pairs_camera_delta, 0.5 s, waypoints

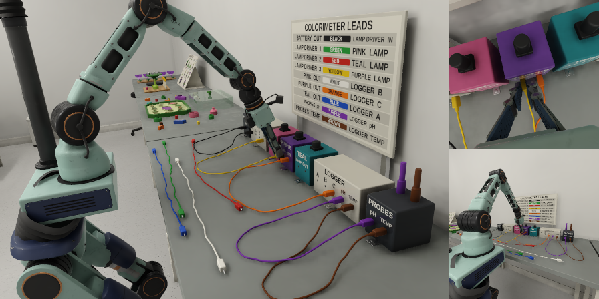R 183 3 1215, 45 80 40, 27 30 -92, 13. Base. Camera 1266, -7 -94 -33

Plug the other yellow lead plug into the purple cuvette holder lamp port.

position x=-1 y=+0 z=-1 rotation rx=+0.8 ry=+0.7 rz=-1.3 grip=+16 | base forward=+0 left=+1 turn_left=+0.0
